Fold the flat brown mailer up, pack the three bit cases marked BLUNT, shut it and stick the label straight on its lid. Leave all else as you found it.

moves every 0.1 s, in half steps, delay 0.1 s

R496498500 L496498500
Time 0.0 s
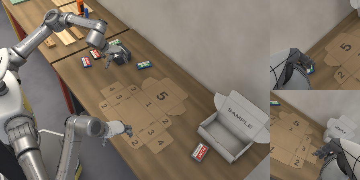C550 R483737377500600500587500550104t509490633i525612635m507613635r489613631e429738299 L478737494500600500413500450104t509510633i525388635m506387635r489387631e390696538

R498496500 L496496500
R498490500e500490500 L498490500e504494498
R496480502e500482500 L498482502e504486498
R496472502e500474500 L496474502e502478498
R496466500e500468500 L496466502e502472498
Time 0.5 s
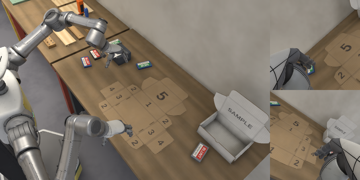C550 R483735377500600500587500550104t509490633i525612635m507613635r489613631e429736300 L479735494500600500413500450104t509510633i525388635m506387635r489387631e390695538

R498458500e500460500 L498458500e504464498
R498452500e500454500 L498452500e504458496
R496448502e500448500 L496448500e502456496
R496446502e500448500 L496446502e502456496
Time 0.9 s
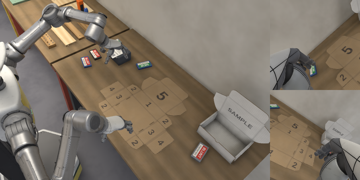C550 R483727377500600500587500550104t509490633i525612635m507613635r489613631e429728300 L479727494500600500413500450104t509510633i525388635m506387635r489387631e390687538

R496452500e500454500 L496452502e502458498
R496456500e500456500 L498456502e502460498
R498460502e500458500 L498460500e504462498
R498454502e500454500 L496456500e504458498
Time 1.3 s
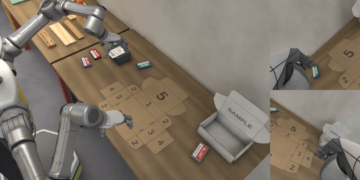C550 R483717377500600500587500550104t509490633i525612635m507613635r489613631e429718300 L478716494500600500413500451104t509510633i525388635m506387635r489387631e390677537

R496452500e500454500 L496454502e502456498
R496452500e500454500 L496452502e502458498
R496456502e500458500 L496456500e504462498
R498456502e500456500 L498456500e504460496
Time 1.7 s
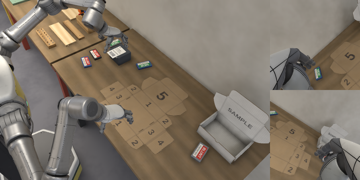C550 R483707377500600500587500550104t509490633i525612635m507613635r489613631e429708300 L478707494500600500413500450104t509510633i525388635m506387635r489387631e389667537

R498458500e500458500 L498458502e504460498
R496454500e500456500 L496454502e502460498
R496456502e500456500 L496456502e502462498
R496458502e500458500 L496458500e504462496
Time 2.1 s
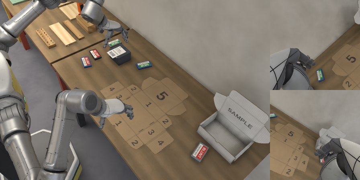C550 R483698377500600500587500550104t509490633i525612635m507613635r489613631e429699300 L479697494500600500413500450104t509510633i525388635m506387635r489387631e389658537

R496460500e500460500 L498460500e504462498
R496456500e500458500 L498458500e504460498
R496454500e500454500 L496456502e504460498
R496452502e500452500 L496454502e502460498
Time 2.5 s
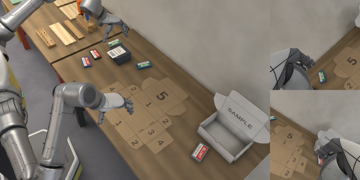C550 R483689377500600500587500550104t509490633i525612635m507613635r489613631e429690300 L479689494500600500413500450104t509510633i525388635m506387635r489387631e390649537

R496454502e500454500 L496454502e502460496
R496458502e500460500 L496458500e504462496
R496460500e500462500 L496460500e504464498
R498458500e500458500 L496458500e504462498
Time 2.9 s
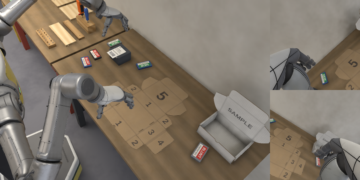C550 R483680377500600500587500550104t509490633i525612635m507613635r489613631e429681300 L478679494500600500413500450104t509510633i525388635m506387635r489387631e389640537

R498456500e500454500 L496456502e504460498
R496454502e500454500 L496454502e504460498
R494452502e500454500 L496454502e504458496
R496454502e500456500 L496456502e504458496
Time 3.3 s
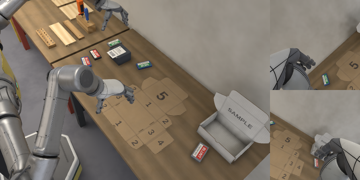C550 R483671377500600500587500550104t509490633i525612635m507613635r489613631e429672300 L479670494500600500413500450104t509510633i525388635m506387635r489387631e389631538

R496458500e500458500 L496458500e504460498
R496464500e498462498 L496464500e504464498
R496470500e498468498 L498470500e504470498
R496478502e500478500 L496478502e504480498
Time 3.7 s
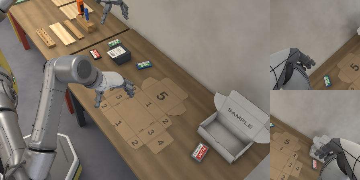C550 R483662377500600500587500550104t509490633i525612635m507613635r489613631e429663300 L478662494500600500413500450104t509510633i525388635m506387635r489387631e390622538

R498486502 L496486502e504490498
hold
hold
hold
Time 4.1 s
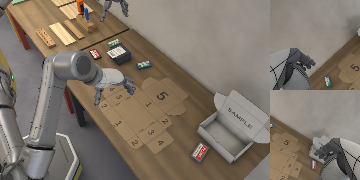C550 R483660377500600500587500550104t509490633i525612635m507613635r489613631e429660299 L478659494500600500413500450104t509510633i525388635m506387635r489387631e390619538

hold
hold
Li498500500m499514500r500505501
Li495500500m499542489r499529498
Li493500500m499560463r499563474
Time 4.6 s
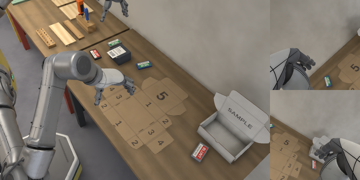C550 R483660377500600500587500550104t509490633i525612635m507613635r489613631e429660299 L478659494500600500413500450102t509510633i524387635m506396635r489390632e390619538

Li494500500m501548448r501562447
Li496500500m501523458r505535447
Lm501505481
Lm500501494r499501488
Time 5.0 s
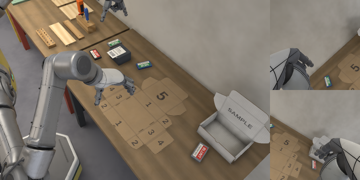C550 R483660377500600500587500550104t509490633i525612635m507613635r489613631e429660300 L479659494500600500413500450074t509510633i517388634m506453583r490456579e390619538

Lm500500498r500500495
hold
Ri498500500m499486499r500495501
Ri495500500m498458489r499471498
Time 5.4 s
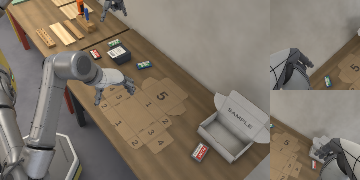C550 R483660377500600500587500550104t509490633i525612635m507612635r489613631e429660300 L479659494500600500413500450073t509510633i516390635m506453580r489456572e390619538

Ri493500500m499440463r499437474
Ri494500499m501452449r501438447
Rm502477458r505466447
Rm501495480r503493469
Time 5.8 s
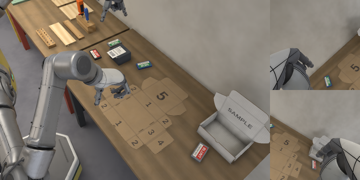C550 R483660377500600500587500550073t509490633i518610635m506549592r490545594e429660300 L479659494500600500413500450073t509510633i516390635m506453580r489456572e390619538

Rm501499494r499498490
Rr500499495
Rm500500499 B500499500
B501494501
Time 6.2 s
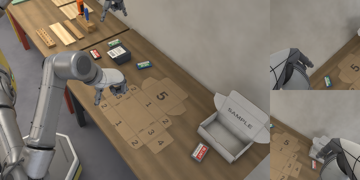C550 R483660377500600500587500550071t509490633i517608636m507547580r489543573e429660300 L479659494500600500413500450073t509510633i516390635m506453580r489456572e390619538

B503486503
B505477506
B507468508
B508461509
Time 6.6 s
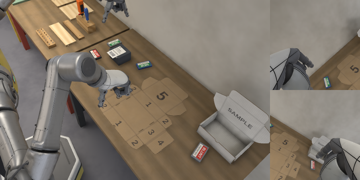C550 R488659374500600500586500551071t509490633i517608636m507547580r489543572e434661296 L482659491500600500414500449073t509510633i516390635m506453580r489456572e392619534

B509455510
R496498498 B511450511
B512445513
B512443513
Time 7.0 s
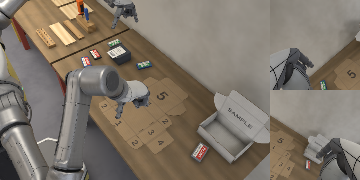C550 R504659363500600500585500553071t509490633i517608636m507547580r489543572e450661285 L494659479500600500415500447073t509510633i516390635m506453580r489456572e402619521

B513441514
B513440514
B513441514
B512443513
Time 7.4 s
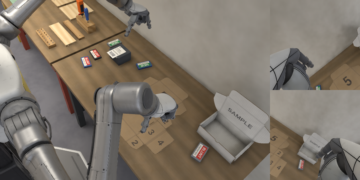C550 R524660351500600500582500557071t509490633i517608636m507547580r489543572e473660271 L509659467500600500418500443073t509510633i516390635m506453580r489456572e415619505

B511446512
B510450511
B509456510
B508463509
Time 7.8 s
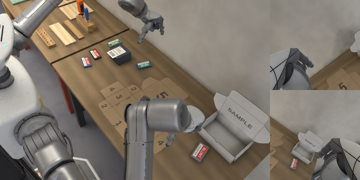C550 R544660339500600500580500560071t509490633i517608636m507547580r489543572e499660256 L525659455500600500420500440073t509510633i516390635m506453580r489456572e430618488

B506470507
B505478505
B503487503
hold
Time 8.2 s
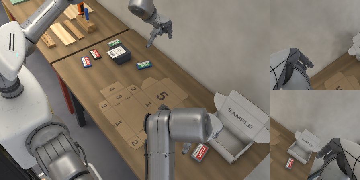C550 R552660336500600500579500561071t509490633i517608636m507547580r489543572e508660252 L531659451500600500421500439073t509510633i516390635m506453580r489456572e435619483

hold
B500500500
L496500498
L503506488494500500500
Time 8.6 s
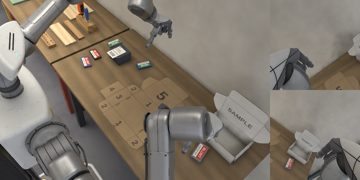C550 R551659336500600500579500561071t509490633i517608636m507547580r489543572e509660251 L530659451500600500421500439073t509510633i516390635m506453580r489456572e436618482

L506512476484500497500
L504518464474502496500e506518506
L503524454464500496500e503520508
L504524440452498493500e505530512
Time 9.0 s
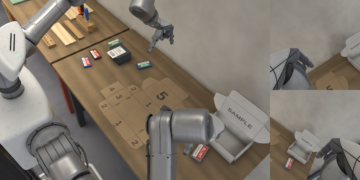C550 R552660335500600500579500561071t509490633i517608636m507547580r489543572e509660251 L532662444501599486421493440073t509510633i516390635m506453580r489456572e437621483

L505520426440496492500e505542518
L508514416430492495500e505550520
L510502412418486497500e505556522
L512484415406480500500e502562524
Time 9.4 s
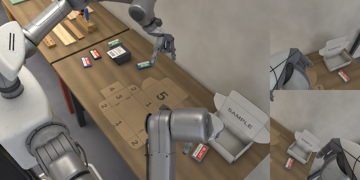C550 R552659336500600500579500561071t509490633i517608636m507547580r489543572e509660251 L534666426506583444423469445073t509510633i516390635m506453580r489456572e437628486

L515464427396474503500e498570526
L520444445387466509500e496576526
L528426474381460516500e494582526
L536414506374456522500e490586525
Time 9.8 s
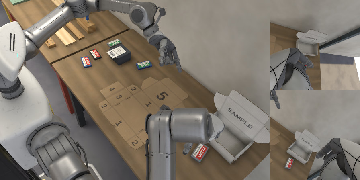C550 R552659336500600500579500561071t509490633i517608636m507547580r489543572e509660251 L539654410521523405436430469073t509510633i516390635m506453580r489456572e437641491

L543414543368454527500e491592521
L547422581365454535500e489592517
L549438613363456541500e489590513
L545462637363458545500e485592509
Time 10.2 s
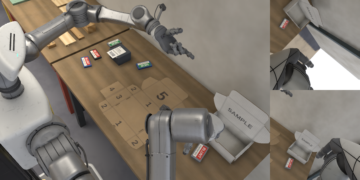C550 R552660336500600500579500561071t509490633i517608636m507547580r489543572e509660251 L551634422555449434457415530073t509510633i516390635m506453580r489456572e435657496

L540496649364460549500e488592503
L534536653366464553500e484590501
L525576644368468557500
L512616623372474562500
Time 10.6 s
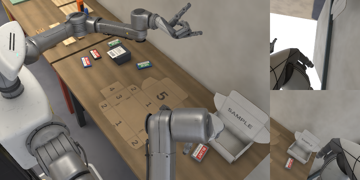C550 R552660336500600500579500561071t509490633i517608636m507547580r489543572e509661251 L562636456586450510467461586073t509510633i516390635m506453580r489456572e431673498

L498642596378476564500e483584491
L484662565383482568500e481582489
L468670532391488571500e479576487
L451672507399492572500e475572486
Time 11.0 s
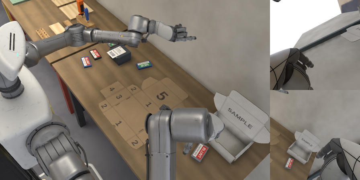C550 R552660336500600500579500561071t509490633i517608636m507547580r489543572e509661251 L562671476590522538457523588073t509510633i516390635m506453580r489456572e426690497

L436668494411494570500e471562490
L422666493425496569500e466558492
L409664508441500568500e462552494
L393672535458504565500e454550495
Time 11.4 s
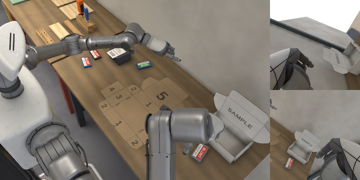C550 R552659336500600500579500561071t509490633i517608636m507547580r489543572e509661251 L544715475556583505433541562073t509510633i516390635m506453580r489456572e416708495

L378678564474508558500e446546498
L372670582487512549500e446538498
L380644582496514536500e454528501
L397612571500514526500e464518502
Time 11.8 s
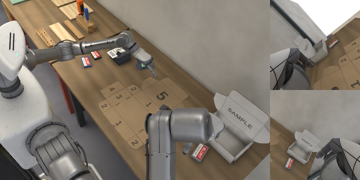C550 R552659336500600500579500561071t509490633i517608636m507547580r489543572e509661251 L520747487526596490426526562073t509510633i516390635m506453580r489456572e406716494

L416586557503512518500e474512502
L433562544503510512500e482506501
L448546533501506510500e488504501
L469526520500504506500
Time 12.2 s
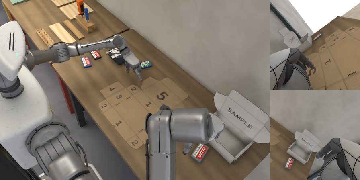C550 R552659336500600500579500561071t509490633i517608636m507547580r489543572e509661251 L503765498513599489429517568073t509510633i516390635m506453580r489456572e398720495

L485510509
hold
hold
hold
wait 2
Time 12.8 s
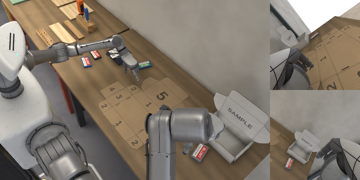C550 R552659336500600500579500561071t509490633i517608636m507547580r489543572e509661251 L500768499511599489429516569073t509510633i516390635m506453580r489456572e397720495

L496496502
hold
hold
R492522524507488490500t500503501i499502500 Lt500497501i500501500
R489548549511476483500t501506501i499499500 Lt501494501i500504501
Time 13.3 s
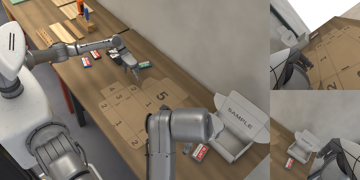C550 R552660336501600501578499562071t509490633i517608636m507547580r489543572e509661251 L500767500511599489429516569073t509510633i516390635m506453580r489456572e397720495

R488556557511470479500t500512503i500492502m500500499r500500499 Lt502491500i500507500
R490552553511468479500t500501500i500499500m500500501 Lt502490500i500507499
R489550551511468479500t500500499i500499500m500500501 Lt502490500i500506499
R489548551509468479500t499514501i500485502m500500498r500500498 Lt502490498i500507499
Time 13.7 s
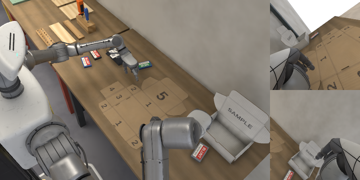C550 R551671348515598510561483577062t510497635i516603637m507547580r489543571e509673251 L500767500511599489429516569056t510499634i516400636m506453580r489456572e397720495

R487550551507466480500t501534501i502468501m500500496r500500497 Lt502490494i500508496
R486552553503466482500t502545498i503459496r500500497 L496498500t503490492i500510493
R484556559501466484500t498486497i499523496m500500502r500500502 Lt503490490i500510490
R480560563499464486500t496480499i499529499m500500502r500500502 Lt502490494i500510492
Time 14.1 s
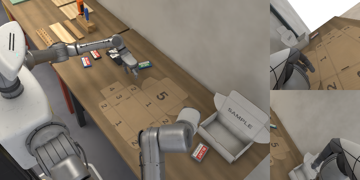C550 R549683360525595518538473589008t515532636i519565637m507547577r489543568e510684253 L500767500511599489429516569037t513486627i517412630m506453580r489456572e397720495

R475566569495464490500t495468498i498535498m500500503r500500503 Lt502490496i501510495
R471570572493466491500t498485498i500512497e533522544 Lt501493499i501510498
R467574574490468497500e539530553
R465574574490470501500i500503499e540534561 Lt500498500i500505500
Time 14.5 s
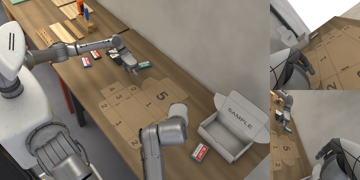C550 R545698375527594520512476596062t510498634i517604636m507547580r489543571e514689259 L500767500511599489429516569020t515475622i517424623m506453580r489456572e397720495

R463574574490474503500t500499500e539540571 Lt500497500i500505500
R461574574490476505500e537550579
R461574574490478505500e531554582 Lt501496500
R459574573489480507500e524554586 Lt500498499i500503499
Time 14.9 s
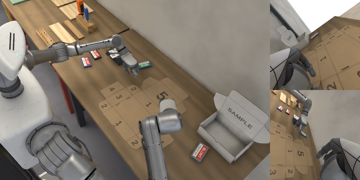C550 R537714391520597516494485599065t510496634i517606635m507547580r489543571e522697274 L500767500511599489429516569015t516472622i518429624m506453580r489456572e397720495

R457572571489480507500e518552585 Lt501490497i502510496m500500498r500500498
R457572571491482507500 Lt500498500i500501500m500500501r500501500
R459572569491484507500 Lt500495500i501504499m500500499r500500499
R459574569491484507500 Lt500503502i499495502m500500501r500500501
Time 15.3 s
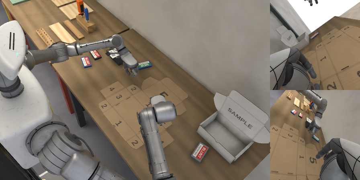C550 R529731407513599511481492598065t510496634i517606635m507547580r489543571e527708291 L500767500511599489429516569006t517466621i519434622m507453579r489457571e397720495

R457574569493484508500
R457572569493486508500
R457572569493488508500 Lt500501500
R457572569495488508500
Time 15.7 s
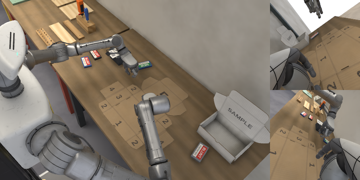C550 R520747422506600505470497595065t510496634i517606635m507547580r489543571e527718309 L500767500511599489429516569010t517468622i518431623m507453580r489456571e397720495

R457574569495488510500
R462568562495488508500
R475542538
R489512511
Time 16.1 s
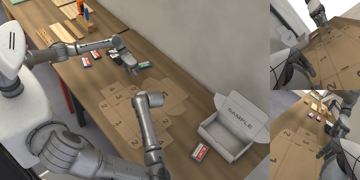C550 R511762436500600501462499592065t510496634i517606635m507547580r489543571e523724325 L500767500511599489429516569010t517468622i518430623m507453580r489456571e397720495

R498498498502500500500
hold
R500498498500500500500
hold
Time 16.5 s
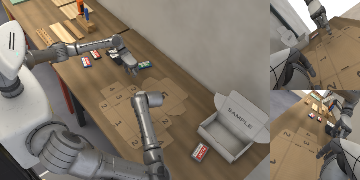C550 R511763437500600502461498592065t510496634i517606635m507547580r489543571e523725327 L500767500511599489429516569010t517468622i518430623m507453580r489456571e396720495

hold
R498496496 L500498496
hold
hold
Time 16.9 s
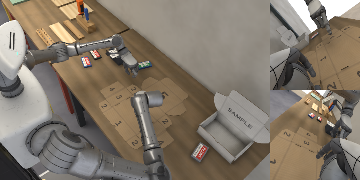C550 R511763437500600501461498592065t510496634i517606635m507547580r489543571e523725327 L500767500511599489429516569010t517468622i518430623m507453580r489456571e397720495

hold
R500524498 L498534498
R500550498 L498570498502500500500
R502562498 L500586498
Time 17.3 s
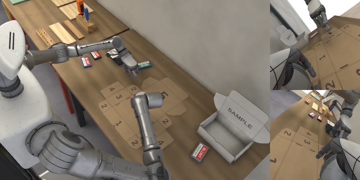C550 R511766436499600501461499592065t510496634i517606635m507547580r489543571e522726326 L500773500511599489429516569010t517468622i518430623m507453580r489456571e397721494

R502560498 L502576498
R500560496 L498546496
R500556498 L498512498
R500544498
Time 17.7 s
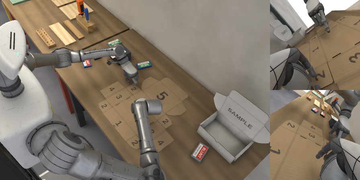C550 R512780436499600501461499592065t510496634i517606635m507547580r489543571e518731326 L500786500511599489429516569010t517468622i518430623m507453580r489456571e400725490

R500530498
R498524498
R498522498
R498522498 L498498498
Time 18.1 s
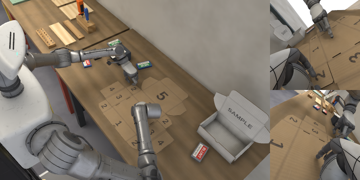C550 R512787436499600501461499592065t510496634i517606635m507547580r489543571e516733326 L500786500511599489429515569010t517468622i518430623m507453580r489456571e400725490

R498522498
hold
R500518494
Rt501503500
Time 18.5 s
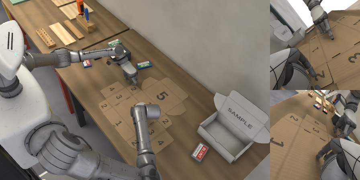C550 R511788437500600502461499592067t509494633i516606635m507547580r489543571e515734327 L500786499511599490429516569010t517468622i518430623m507453580r489456571e400725490

Ri500501500
hold
Rt501504501
L502498500
Rt501504501
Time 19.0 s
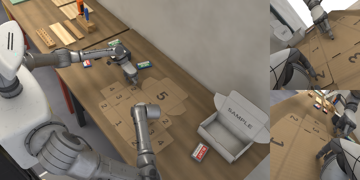C550 R512788437500600501461499592066t509494633i516606635m507547580r489543571e515734327 L500786499511599489429515569010t517468622i518430623m507453580r489456571e401725489

hold
Rt501505501
Rt501505502
Rt501506502
Ri499500500 L500510500
